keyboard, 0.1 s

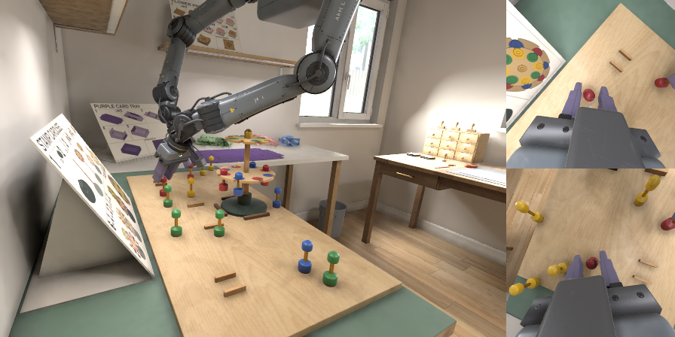R -223 256 1004, 46 85 -27, -51 0 -86, 34. L -271 256 817, -46 85 26, 51 1 86, 34. Base. Camera 335, 2 25 97, 100 -6 0

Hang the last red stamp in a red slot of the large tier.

R> x34 L> x34
